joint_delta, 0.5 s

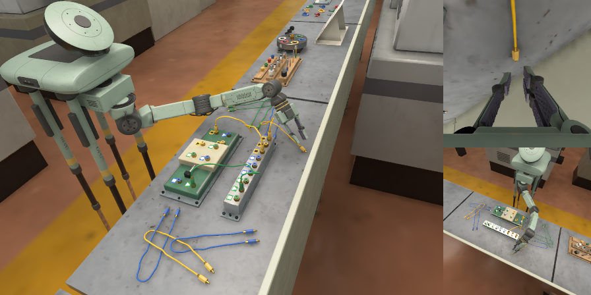R joints -50 83 58 57 99 73 -133, 970 223 73, 61 -25 -75, 64 71 28, 24. Torso joints 592. Base. Camera 1175 -826 893, -39 67 -63, 90 43 -9

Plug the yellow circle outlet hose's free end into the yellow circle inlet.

R501491506494505490510500 B500500500
